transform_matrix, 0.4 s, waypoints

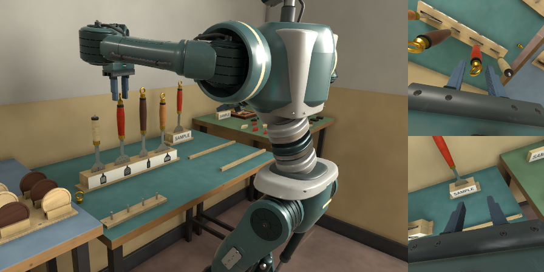R 474 -331 207, 87 -7 -50, -9 -100 0, 42. L 545 176 305, 0 0 -100, -25 97 0, 39. Base. Camera -373 782 502, 62 -72 -30, -75 -66 4
right matrix: 0.494 -0.087 0.865 0.474 -0.046 -0.996 -0.074 -0.331 0.868 -0.004 -0.496 0.207; gripper: 0.042
left matrix: -0.967 -0.254 0.003 0.545 -0.254 0.967 -0.003 0.176 -0.002 -0.004 -1.000 0.305; gripper: 0.039
base: 0.000 0.000 0.000

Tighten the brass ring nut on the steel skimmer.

right matrix: 0.498 -0.078 0.864 0.474 -0.036 -0.997 -0.070 -0.331 0.866 0.004 -0.499 0.207
left matrix: -0.348 -0.937 0.006 0.545 -0.937 0.348 0.002 0.176 -0.004 -0.005 -1.000 0.306
